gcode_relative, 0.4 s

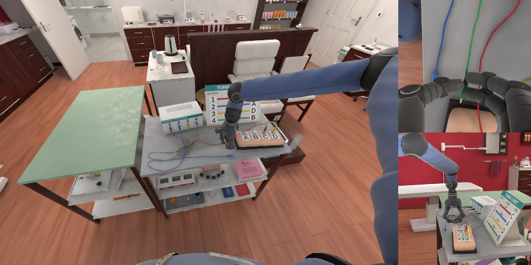R 725 -178 47, 6 1 -100, 97 22 6, 2, tips 0 -13 158, 15 11 160, -15 12 160. Base. Camera 140 -7 746, 70 -1 -72, -2 -100 0

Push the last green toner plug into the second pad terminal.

G91 G1 X-13.0 Y-39.3 Z37.8 A13.7 B-13.8 C-20.5 S0.5
M100 (thumb) 0.0 -3.8 2.4
M100 (index) 0.0 2.4 1.9
M100 (middle) 0.0 2.6 1.4
